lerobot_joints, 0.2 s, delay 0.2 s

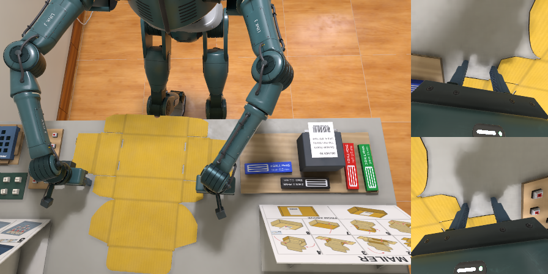R joints 89 29 -107 51 -80 76 -159, 608 -274 12, 0 0 -100, 1 -100 0, 51. L joints 96 17 -123 53 115 -69 31, 603 175 12, 0 0 -100, 1 -100 0, 50. Torso joints 324. Base. Camera 749 196 985, -31 -7 -95, -8 100 -4
{"right_j1.pos": 88.9, "right_j2.pos": 28.8, "right_j3.pos": -107.0, "right_j4.pos": 51.2, "right_j5.pos": -79.5, "right_j6.pos": 75.9, "right_j7.pos": -159.3, "right_grip.pos": 46, "left_j1.pos": 95.7, "left_j2.pos": 16.7, "left_j3.pos": -123.1, "left_j4.pos": 53.2, "left_j5.pos": 114.6, "left_j6.pos": -69.1, "left_j7.pos": 30.7, "left_grip.pos": 45, "t1.pos": 324.2, "forward.pos": 0.0, "left.pos": 0.0, "turn_left.pos": 0.0}

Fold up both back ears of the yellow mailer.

{"right_j1.pos": 88.8, "right_j2.pos": 27.5, "right_j3.pos": -106.9, "right_j4.pos": 51.2, "right_j5.pos": -79.4, "right_j6.pos": 76.0, "right_j7.pos": -158.0, "right_grip.pos": 46, "left_j1.pos": 95.2, "left_j2.pos": 15.1, "left_j3.pos": -122.5, "left_j4.pos": 52.2, "left_j5.pos": 114.4, "left_j6.pos": -69.5, "left_j7.pos": 31.6, "left_grip.pos": 46, "t1.pos": 323.1, "forward.pos": 0.1, "left.pos": 0.0, "turn_left.pos": 0.0}
